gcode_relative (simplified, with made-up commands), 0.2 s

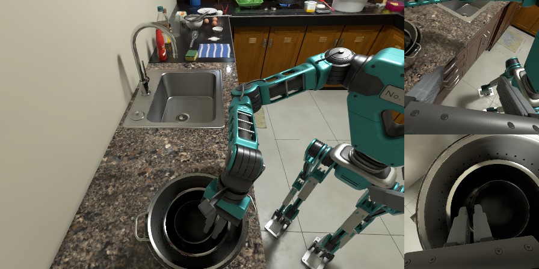R 635 -186 112, 42 1 -91, 25 -96 10, 13. L 367 36 280, -20 -75 -63, -96 29 -4, 94. Camera 773 -52 639, -46 -53 -71, -74 68 -3

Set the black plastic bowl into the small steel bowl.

T1 G91 G1 X-3.7 Y2.3 Z33.0 A0.4 B-0.3 C-0.5 S53.0
